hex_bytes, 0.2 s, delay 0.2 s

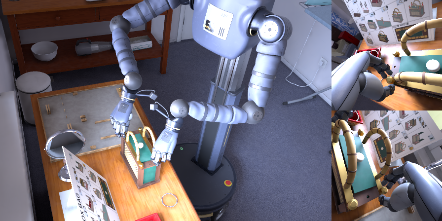R -81 1054 1027, -1 100 0, -37 0 -93, 21, tips 15 29 124, 23 65 125, 6 65 125, -10 40 65, -21 39 58. L 70 1054 892, 0 100 1, 46 0 89, 20, tips 15 -29 124, 24 -65 125, 6 -65 125, -10 -40 65, -21 -40 58. Base. Camera 1202, 6 67 74, 100 -9 0

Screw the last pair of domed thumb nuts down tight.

8058028018018167DEE548008008008017EF8018007F2801800800800800800800800800800800800800E3680080080080180E801800818801800800800800800800800800800
